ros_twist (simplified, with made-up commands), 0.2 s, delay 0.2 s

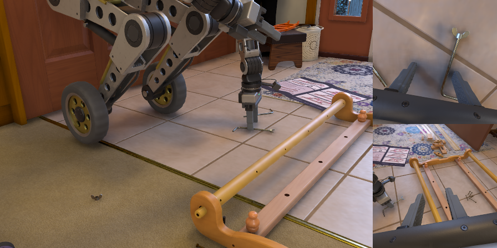R 443 57 368, 33 79 -52, 93 -20 30, 40. L 264 275 17, 6 2 -100, 37 -93 1, 68. Camera 962 -801 535, -64 67 -38, 73 68 -3

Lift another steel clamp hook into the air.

right_twist: {linear: {x: 0.000, y: 0.000, z: 0.000}, angular: {x: 0.00, y: 0.00, z: 0.00}}
right_gripper: {position: 0.040}
left_twist: {linear: {x: 0.000, y: 0.000, z: 0.000}, angular: {x: 0.00, y: 0.00, z: 0.00}}
left_gripper: {position: 0.068}
